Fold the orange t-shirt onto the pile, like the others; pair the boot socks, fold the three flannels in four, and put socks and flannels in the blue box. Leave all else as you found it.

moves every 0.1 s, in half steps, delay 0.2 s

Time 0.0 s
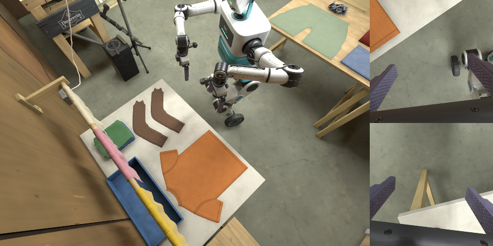C565 R490761470500600500529500404128e488703545 L537740399500600500471500596128e611670385

hold
B500500502
B500500507
B500500514
B500500521
L502500499 B500500527
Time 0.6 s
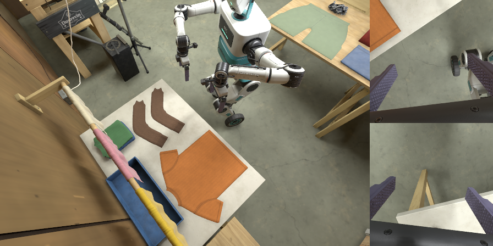C565 R491761469500600500530500405128e488703544 L539740398500600500470500595128e612670385

B500500534
R502500499 B500500540
B500500546
B500500552
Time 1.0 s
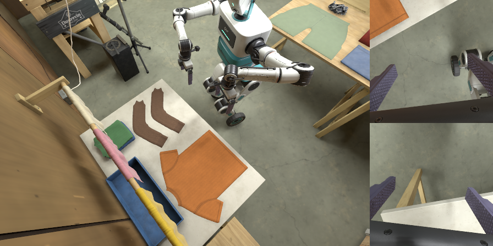C565 R495761460500600500538500408128e486703535 L550740393500600500462500592128e623670387

B500500557
L502500499 B500500562
B500500566
R502500499 B500500570
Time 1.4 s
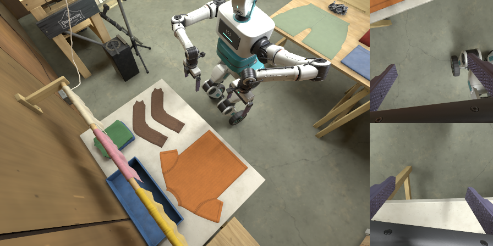C565 R504761447500600500551500414128e484703519 L567740389500600500449500586128e642670393

L501500502 B500500574
B500500577
B500500579
B500500581
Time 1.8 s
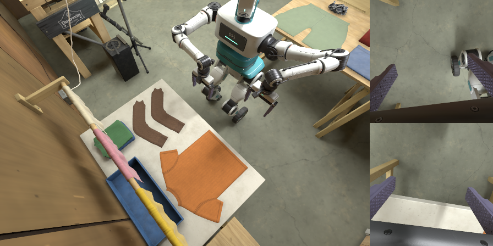C565 R523761427500600500570500429128e485703495 L598740386500600500430500571128e667670407

B500500583
B500500584
B500500584
B500500583
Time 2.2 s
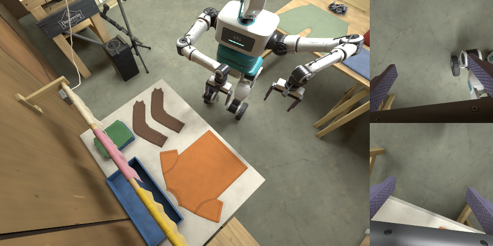C565 R546761413500600500586500448128e493703470 L629740392500600500414500552128e691670428

B500500582
B500500581
B500500579
B500500576
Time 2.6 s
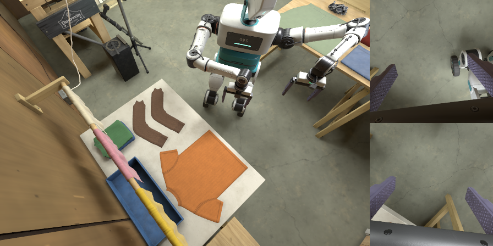C565 R573761405500600500596500472128e507703446 L658740405500600500404500528128e709670456

B500500573
B500500569
B500500565
B500500561
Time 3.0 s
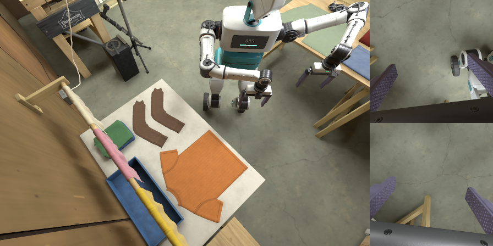C565 R598761403500600500600500494128e525703428 L681740424500600500400500505128e719670485

B500500556
R499500498 B500500551
B500500545
L499500498 B500500538
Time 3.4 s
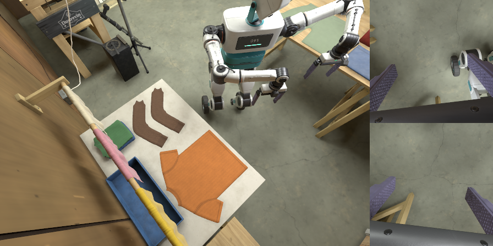C565 R618761406500600500599500513128e542703417 L696740441500600500401500487128e722670510

B500500532
B500500526
B500500519
B500500512
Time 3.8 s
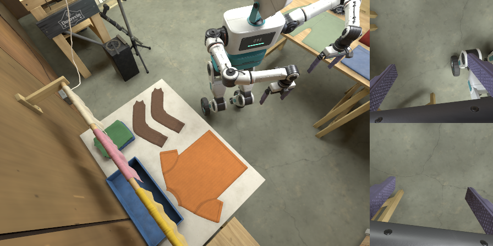C565 R630761410500600500597500524128e554703412 L703741453500600500403500476128e721670525

R497500500 L499500498 B500500506
B503500501
B511500500
B520500500
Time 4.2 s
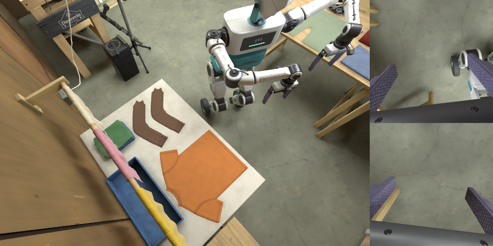C565 R633761411500600500596500527128e558703410 L705741457500600500404500473128e721670531

B529500500
B537500499
B544500499
B551500500
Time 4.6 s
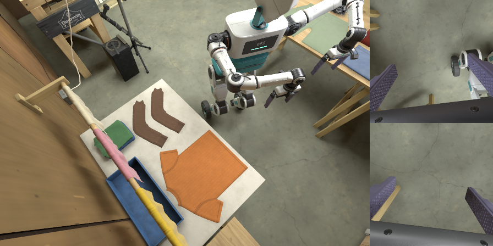C565 R635761402500600500596500527128e560703403 L708740447500600500404500473128e723670523

B557500500
B561500499
B565500499
B567500499
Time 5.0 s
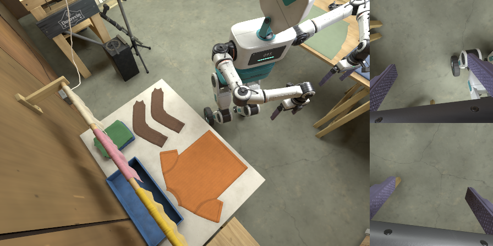C565 R641761379500600500596500527128e566703382 L714740425500600500404500473128e728670502

B569500499
B569500500
B568500500
B566500499
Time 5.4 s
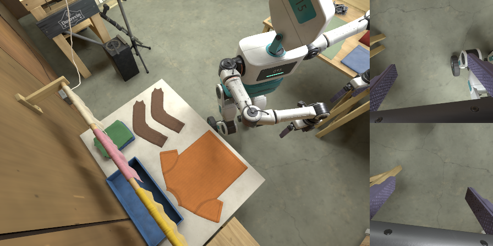C565 R648761354500600500596500526128e573703354 L721741399500600500404500474128e736670473

B562500499
B558500499
B553500500
B546500500
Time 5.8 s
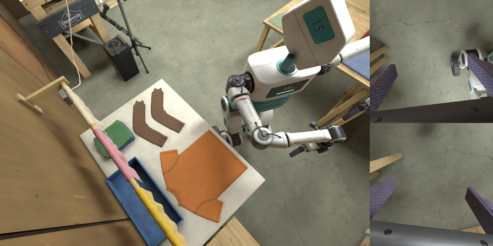C565 R656761322500600500597500526128e581703326 L729741368500600500403500474128e744670444

B539500500
B531500499
B523500499
B514500500
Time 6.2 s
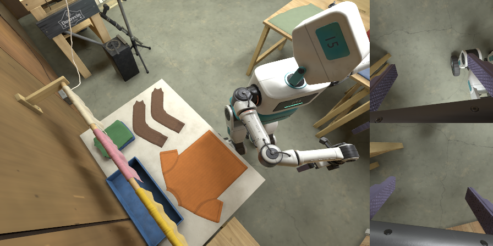C565 R661761304500600500597500526128e586703305 L734741349500600500403500474128e749670424

hold
B501500496
B502500490
B504500482
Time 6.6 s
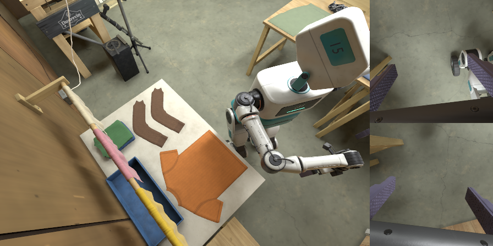C565 R662761299500600500597500526128e588703299 L735741344500600500403500474128e751670417

L500500497 B505500475
B506500468
L499500498 B507499461
R499500498 B509499454
